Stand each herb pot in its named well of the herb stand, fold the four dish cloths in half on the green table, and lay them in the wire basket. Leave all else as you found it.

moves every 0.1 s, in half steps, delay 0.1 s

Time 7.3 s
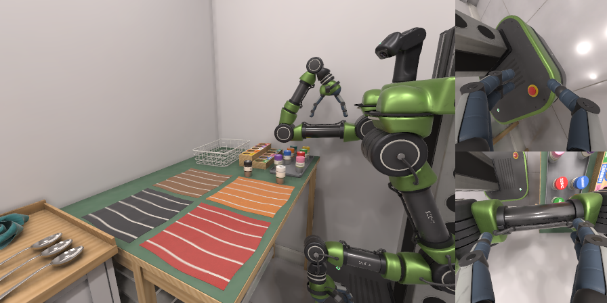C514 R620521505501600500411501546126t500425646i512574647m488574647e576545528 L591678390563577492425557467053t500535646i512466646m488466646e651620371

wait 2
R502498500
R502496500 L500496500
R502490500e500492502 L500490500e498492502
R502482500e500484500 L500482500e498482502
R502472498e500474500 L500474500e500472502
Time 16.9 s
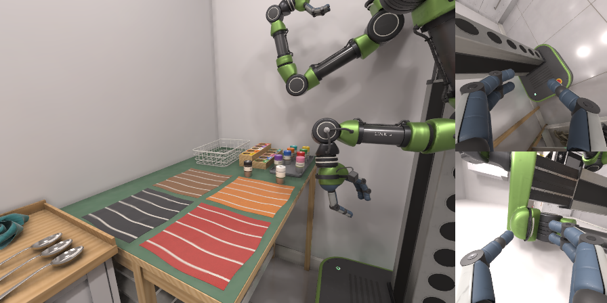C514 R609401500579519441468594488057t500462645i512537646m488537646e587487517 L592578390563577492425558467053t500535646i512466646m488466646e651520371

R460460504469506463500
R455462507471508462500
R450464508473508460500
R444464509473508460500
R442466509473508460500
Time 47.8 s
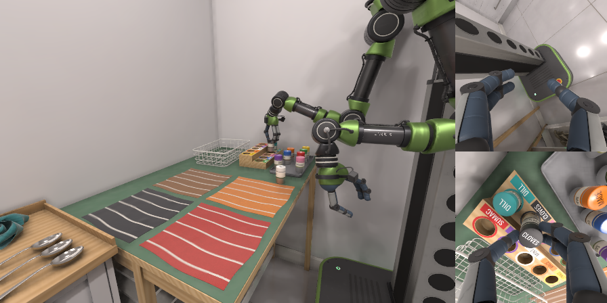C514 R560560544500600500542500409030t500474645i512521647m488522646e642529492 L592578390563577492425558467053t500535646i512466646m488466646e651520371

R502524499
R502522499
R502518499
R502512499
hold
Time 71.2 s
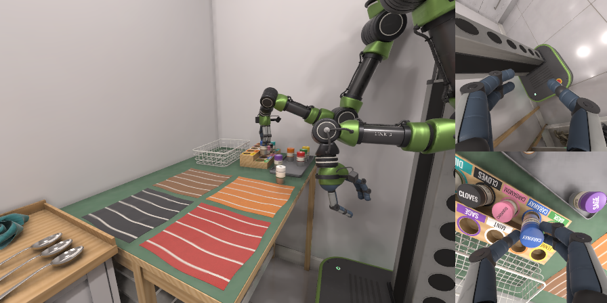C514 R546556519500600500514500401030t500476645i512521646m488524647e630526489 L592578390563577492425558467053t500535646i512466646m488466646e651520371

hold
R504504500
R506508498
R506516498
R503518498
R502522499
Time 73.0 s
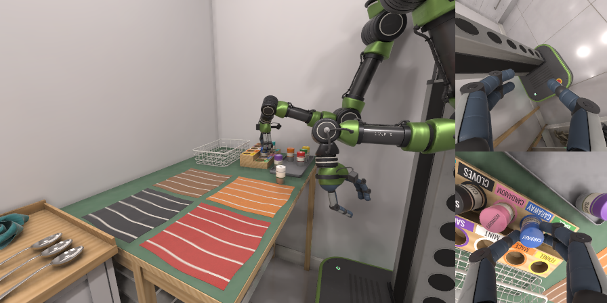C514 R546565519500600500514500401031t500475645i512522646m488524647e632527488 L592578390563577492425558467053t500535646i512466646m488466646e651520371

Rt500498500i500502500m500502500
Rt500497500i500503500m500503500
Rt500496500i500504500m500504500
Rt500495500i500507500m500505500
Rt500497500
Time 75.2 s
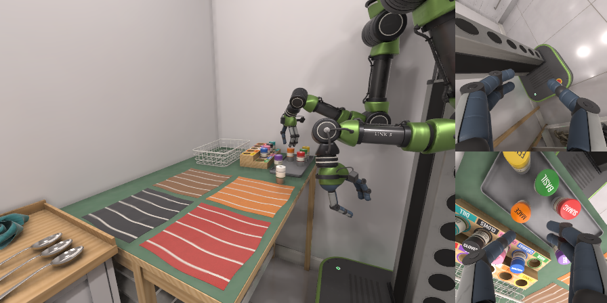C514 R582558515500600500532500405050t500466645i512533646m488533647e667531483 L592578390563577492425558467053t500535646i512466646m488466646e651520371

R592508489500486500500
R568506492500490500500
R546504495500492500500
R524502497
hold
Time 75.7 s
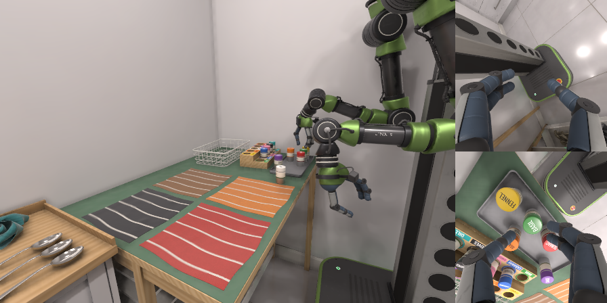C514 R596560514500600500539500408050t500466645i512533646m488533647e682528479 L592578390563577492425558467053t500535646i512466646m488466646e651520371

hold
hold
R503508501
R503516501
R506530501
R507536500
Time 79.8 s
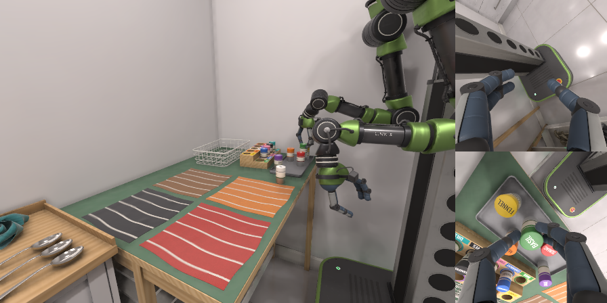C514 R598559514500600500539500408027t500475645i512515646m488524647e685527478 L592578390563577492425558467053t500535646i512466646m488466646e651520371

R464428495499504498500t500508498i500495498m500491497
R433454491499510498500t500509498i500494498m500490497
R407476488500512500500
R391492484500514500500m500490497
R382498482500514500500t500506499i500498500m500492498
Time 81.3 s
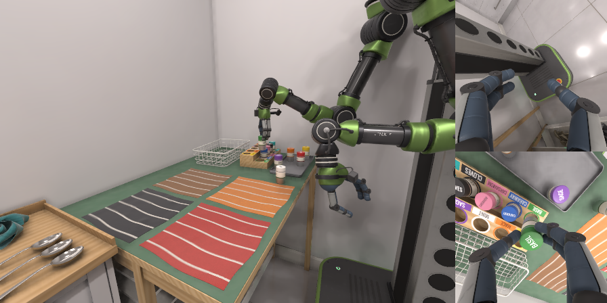C514 R541548505501600500514500401026t500476645i512514646m488524646e623523485 L591578390563577492425558467053t500535646i512466646m488466646e651520371

R497546499
R502536499t500506499i500498500m500492498
R503522501
hold
hold
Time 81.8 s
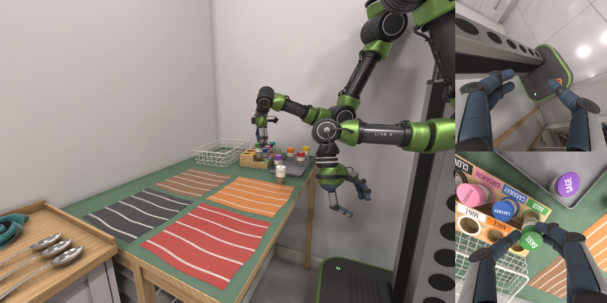C514 R539556505500600500514500401027t500475645i512515646m488524646e624524485 L592578390563577492425558467053t500535646i512466646m488466646e651520371

hold
hold
R503504501
R503510501
R503516501
R503520501
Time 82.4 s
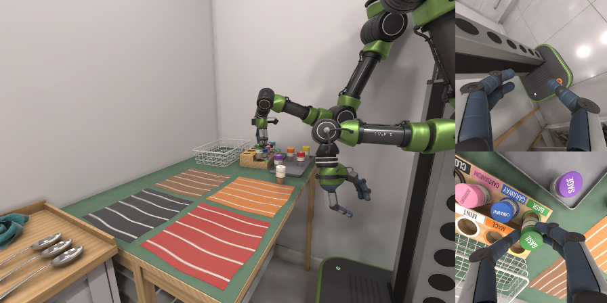C514 R539557505500600500514500401027t500475645i512514646m488524646e625524485 L592578390563577492425558467053t500535646i512466646m488466646e651520371

R503522501
R503522501
R502522499
R502524499
R502526499t500508498i500497499m500491498
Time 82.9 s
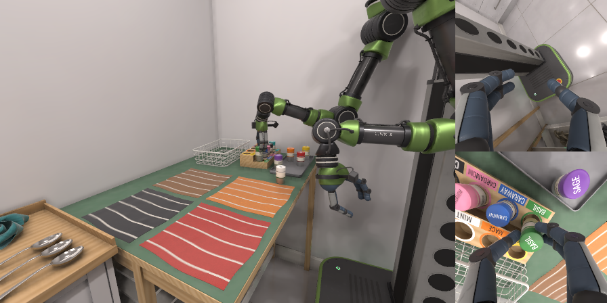C514 R540562505500600500514500401026t500476645i512514646m488524646e626525485 L592578390563577492425558467053t500535646i512466646m488466646e651520371

R502522499t500509497i500497498m500490497
Ri500496498
Rm500489497
R502506499
hold
hold
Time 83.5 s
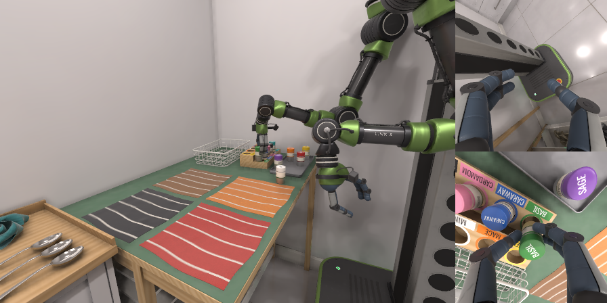C514 R540564505500600500514500401023t500477644i512510644m488524646e627525485 L592578390563577492425558467053t500535646i512466646m488466646e651520371

R502500499
R502494499
R502490499500498500500
R503488501500496500500m500487497
R506488501500490500500
R508492502500484500500
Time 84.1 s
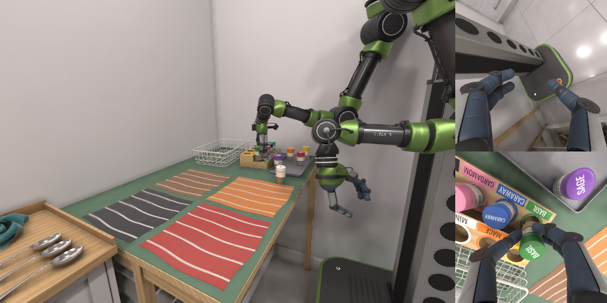C514 R540563505500600500516500401022t500478644i512509644m488524646e627525485 L591578390563577492425558467053t500535646i512466646m488466646e651520371

R511494503500476500500i500498500
R511496503500470500500
R509496504500468500500
R511498502500472500500
R508498502500480500500
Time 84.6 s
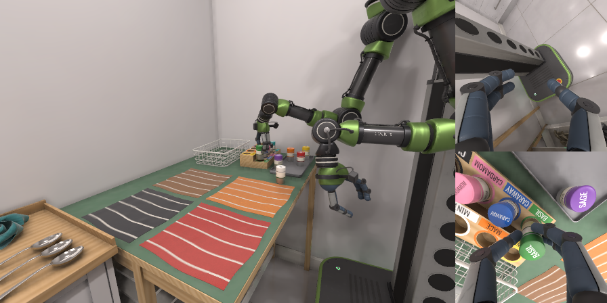C514 R541563506501600500533500406021t500478644i512508644m488524647e630526485 L592578390563577492425558467053t500535646i512466646m488466646e651520371

R508498502501486502500
hold
hold
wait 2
R502504499
R502508499
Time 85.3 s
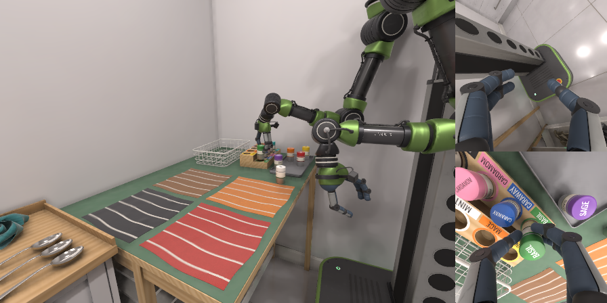C514 R542562506500600500541501409021t500478644i512508644m488524647e633527486 L592578390563577492425558467053t500535646i512466646m488466646e651520371

R502512499
R502512499
R501514502
R501514502
R503514501
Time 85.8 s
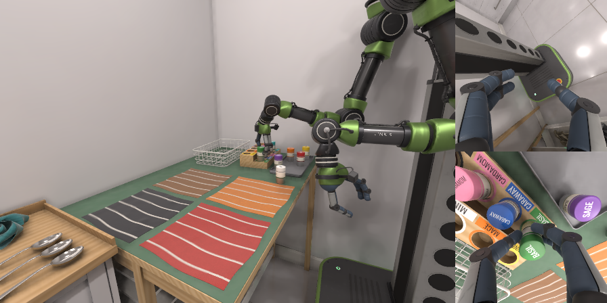C514 R542565506500600500541500409021t500478644i512508644m488524647e634527486 L592578390563577492425558467053t500535646i512466646m488466646e651520371

R502512499
hold
R502502499
hold
hold
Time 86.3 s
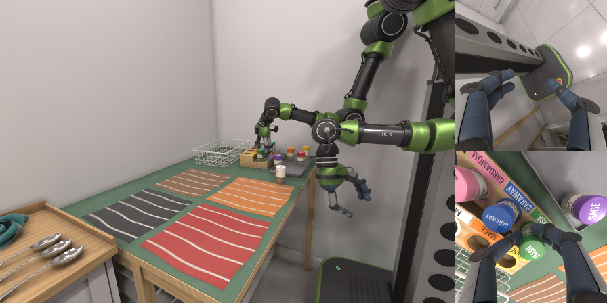C514 R542567506500600500541500409021t500478644i512508644m488524647e634527486 L592578390563577492425558467053t500535646i512466646m488466646e651520371

Rt500504500m500493499
Rt500500501m500499500
Rt500499500i500502500m500501500
Rt500497499i500503500m500503499
Rt500496499i500505500m500504499
Rt500492500i500515501m500508500
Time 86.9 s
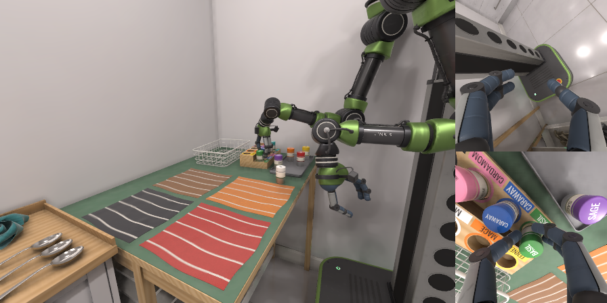C514 R542567506500600500541500409025t500475644i512510644m488526647e634527486 L592578390563577492425558467053t500535646i512466646m488466646e651520371

Rt500492501i500518502m500505500
Rt500496501i500516502m500502500
Ri500510501
hold
hold
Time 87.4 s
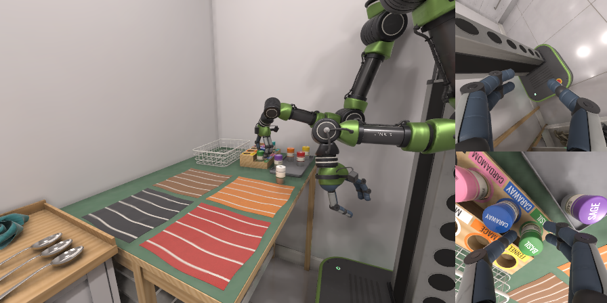C514 R542567506500600500541500409044t500468645i512529646m488531646e634527486 L592578390563577492425558467053t500535646i512466646m488466646e651520371

hold
R503490501t500497500i500503500m500502500
R503480501
R503458501
R506444498
R524440497500502500500
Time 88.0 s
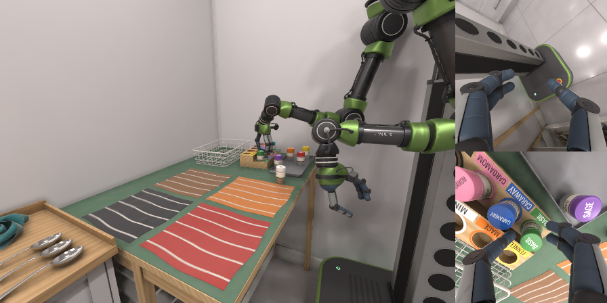C514 R542563506500600500541501409049t500466645i512532646m488532646e634527486 L592578390563577492425558467053t500535646i512466646m488466646e651520371

R550452492499506498500
R582474488499510498500
R605494486500512500500
R621508485500514500500
R625512485500514500500
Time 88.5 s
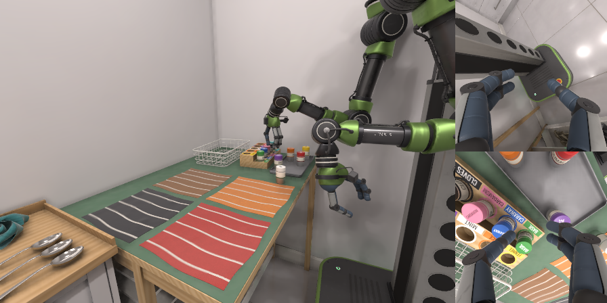C514 R556556504500600500535500407050t500466645i512532646m488532646e641529485 L592578390563577492425558467053t500535646i512466646m488466646e651520371

R625512485499516498500
R622512484499514498500
R609510486499514498500
R591510487500512500500
R567506491
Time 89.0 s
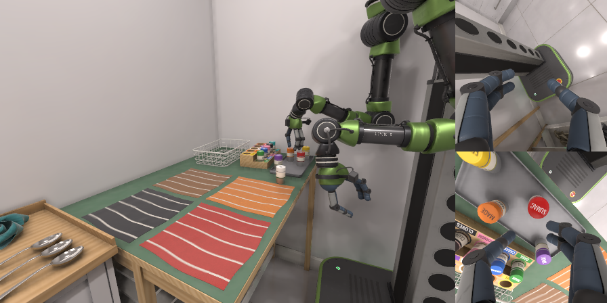C514 R581559501500600500525500403050t500466645i512532646m488532646e665531484 L592578390563577492425558467053t500535646i512466646m488466646e651520371

R546506495
R524502497499502498500
hold
R502500499
hold
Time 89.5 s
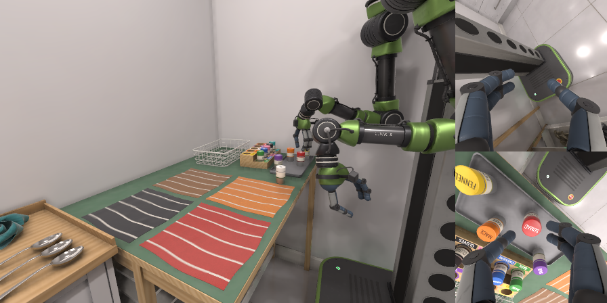C514 R588560500500600500523500403050t500466645i512532646m488532646e675530485 L592578390563577492425558467053t500535646i512466646m488466646e651520371

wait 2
R502508499
R500516500
R500530500
R500536500
R501536502
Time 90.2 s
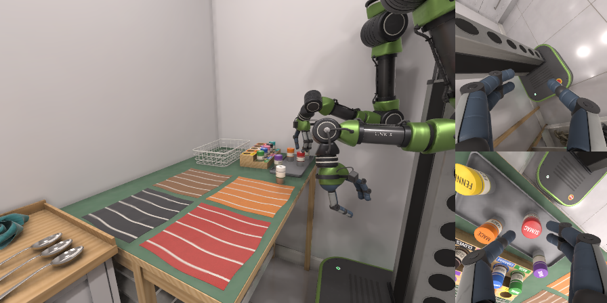C514 R588562500500600500523500403050t500466645i512532646m488532646e675530484 L592578390563577492425558467053t500535646i512466646m488466646e651520371

R503530501
hold
R502508499
hold
hold
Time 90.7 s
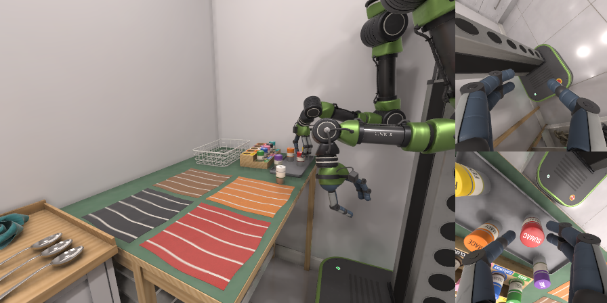C514 R588568501500600500523500403050t500466645i512532646m488532646e677529484 L592578390563577492425558467053t500535646i512466646m488466646e651520371

R500500500
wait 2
Rt500504500i500496500m500496500
Rm500495500
Rt500505500i500495500
Rt500504500i500496500m500495500
Rt500505500i500496500m500495500
Rt500504500i500496500
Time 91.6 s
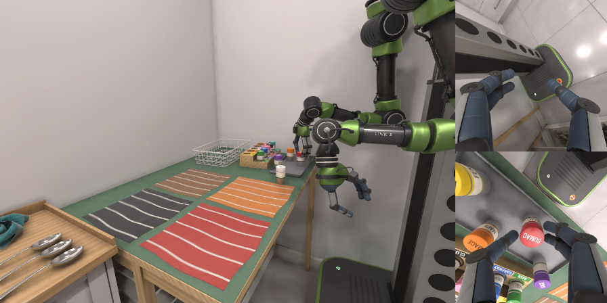C514 R588568500500600500523500403039t500471645i512527646m488527646e677529485 L592578390563577492425558467053t500535646i512466646m488466646e651520371

Rt500504500i500496500m500495500
Rt500504500i500496500m500495500
Rt500499500i500496500m500501500
Rt500499500i500499500m500501500
Rt500504499i500498500m500496499
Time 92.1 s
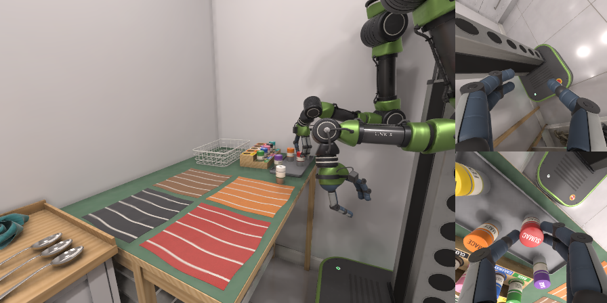C514 R588568500500600500523500403033t500473646i512523647m488524647e677529485 L592578390563577492425558467053t500535646i512466646m488466646e651520371

Rt500510498i500496499m500493499
Rt500508498i500497499m500494499
Rt500507498i500496498m500494498
Rt500507498i500495498m500493498
hold
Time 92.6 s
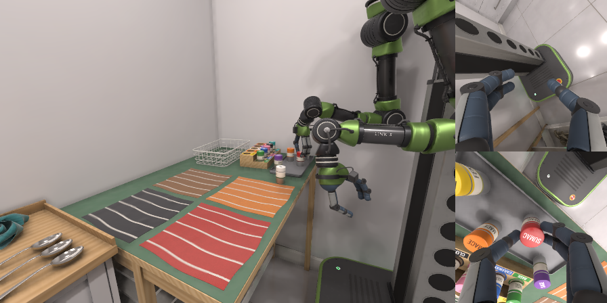C514 R588568500500600500523500403031t500476645i512523646m488524647e677529485 L592578390563577492425558467053t500535646i512466646m488466646e651520371

hold
R502490499i500494499
R502480499t500508498m500492498
R500458500
R500442500
R500424500
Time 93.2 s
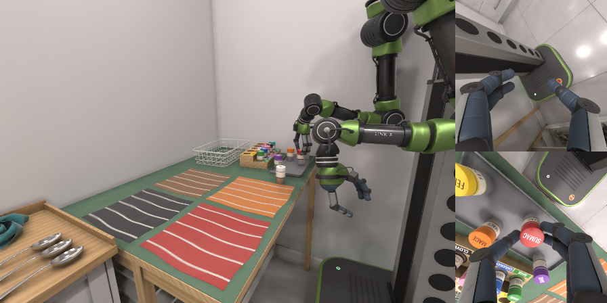C514 R588564500500600500523500403030t500476645i512523646m488524647e676529485 L592578390563577492425558467053t500535646i512466646m488466646e651520371

R500418500
R499412503t500509497i500493498m500491497
R496416509t500510497
R483434532500502500500
R466458559502504499500
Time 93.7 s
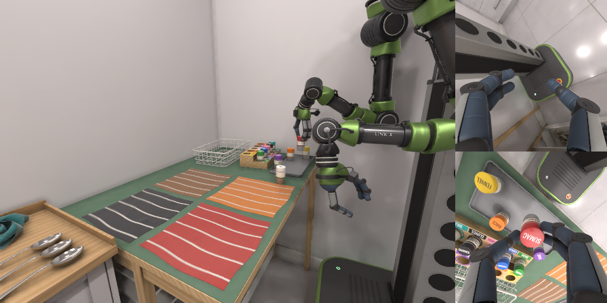C514 R588547501500600500523500403030t500476645i512522646m488524646e670530484 L592578390563577492425558467053t500535646i512466646m488466646e651520371

R452478582
R445490594502504499500
R444498599500504500500
R443500600500504500500
R444500599501506502500
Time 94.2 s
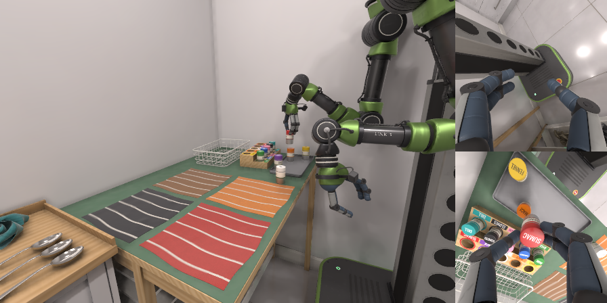C514 R576543521501600499519499402030t500476645i512522646m488524646e652531486 L592578390563577492425558467053t500535646i512466646m488466646e651520371

R444498599
R444498599501504502500
R443498600501504502500
R443498600501504502500
R444498599503506501500
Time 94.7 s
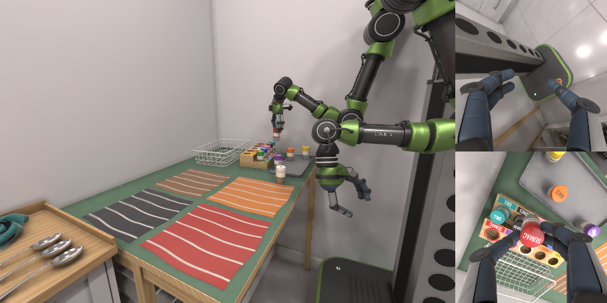C514 R564543542500600499516499401030t500476645i512522646m488524646e636527494 L592578390563577492425558467053t500535646i512466646m488466646e651520371

R444498599
R446498598503504501500
R447498592501504502500
R453502584501504502500
R466516562
